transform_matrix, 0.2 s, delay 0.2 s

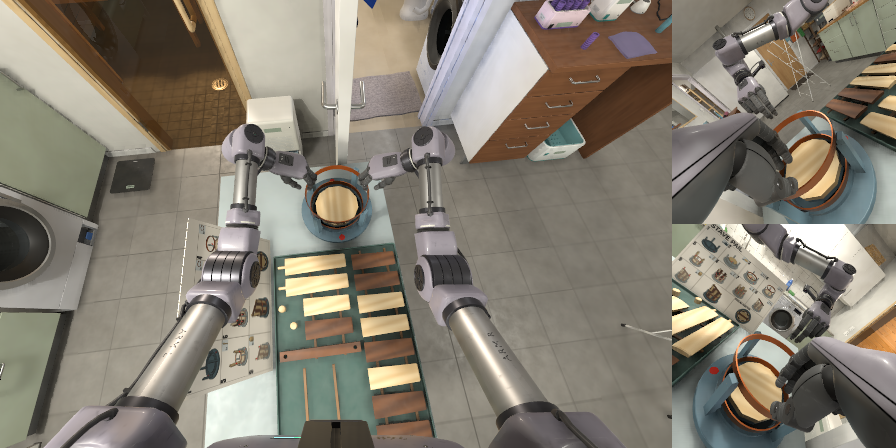R 604 -113 188, 4 20 -98, 0 98 20, 18, tips 15 30 124, 22 63 125, 5 64 125, -11 40 66, -27 38 59. L 606 103 188, 3 -20 -98, 2 98 -20, 18, tips 15 -30 125, 22 -63 125, 5 -63 125, -11 -40 66, -27 -38 59. Base. Head 0 69. Camera 216 0 856, 36 0 -93, 0 -100 0
right matrix: -0.999 -0.001 0.036 0.604 0.006 0.979 0.204 -0.113 -0.035 0.204 -0.978 0.188; gripper: 0.018; thumb: 0.015 0.030 0.124; index: 0.022 0.063 0.125; middle: 0.005 0.064 0.125; ring: -0.011 0.040 0.066; little: -0.027 0.038 0.059
left matrix: -0.999 0.019 0.025 0.606 0.014 0.979 -0.204 0.103 -0.029 -0.204 -0.979 0.188; gripper: 0.018; thumb: 0.015 -0.030 0.125; index: 0.022 -0.063 0.125; middle: 0.005 -0.063 0.125; ring: -0.011 -0.040 0.066; little: -0.027 -0.038 0.059
base: 0.000 0.000 0.000
head: 0.001 1.200

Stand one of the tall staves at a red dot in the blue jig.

right matrix: -0.999 -0.001 0.034 0.604 0.006 0.979 0.206 -0.113 -0.034 0.206 -0.978 0.190; index: 0.022 0.064 0.125; ring: -0.012 0.041 0.065
left matrix: -1.000 0.019 0.024 0.606 0.014 0.979 -0.205 0.103 -0.027 -0.205 -0.978 0.189; middle: 0.005 -0.062 0.125
